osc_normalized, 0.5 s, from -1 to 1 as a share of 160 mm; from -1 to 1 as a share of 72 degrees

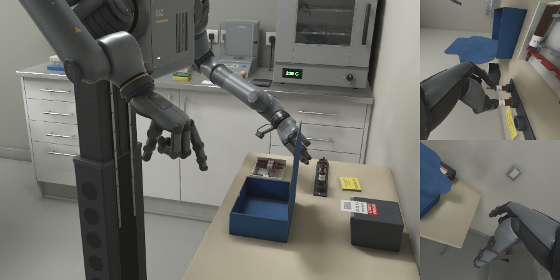R 353 -388 281, 0 0 -100, 100 0 0, 71, tips 17 -13 122, 29 105 124, 6 44 75, -13 40 67. L 468 219 88, 77 1 -63, -21 95 -24, 17, tips 17 -23 124, 26 -70 125, 6 -43 75, -13 -40 67. Base. Camera 757 -1067 613, -41 85 -35, 90 44 1

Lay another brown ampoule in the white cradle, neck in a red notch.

[0.000, 0.000, 0.000, 0.000, 0.000, 0.000, -0.47, 0.000, 0.000, 0.000, 0.000, 0.000, 0.000, 0.000, 0.000, 0.000, 0.000, 0.000, 0.000, 0.018, 0.009, -0.013, 0.006, -0.027, 0.000, 0.66, 0.000, 0.000, 0.000, 0.000, 0.000, 0.000, 0.000, 0.000, 0.000, 0.000, 0.000, 0.000, 0.000, 0.000, 0.000]
